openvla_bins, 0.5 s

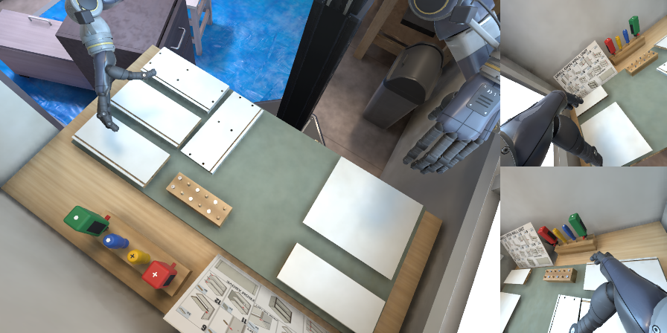R -276 -156 709, 76 52 40, -57 82 0, 96, tips 15 -36 106, 21 130 107, 4 130 108, -13 131 104, -31 125 83. L 328 -55 542, -7 35 93, 55 -77 33, 96, tips 15 12 123, 21 -106 124, 4 -106 125, -13 -107 122, -28 -104 102. Base. Camera 840, 7 -35 -93

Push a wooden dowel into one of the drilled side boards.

113 102 136 109 178 142 255 128 128 128 128 128 128 128 128 128 128 128 128 128 128 128 128 128 128 128 128 128 255 128 128 128 128 128 128 128 128 128 128 128 128 128 128 128 128 128 128
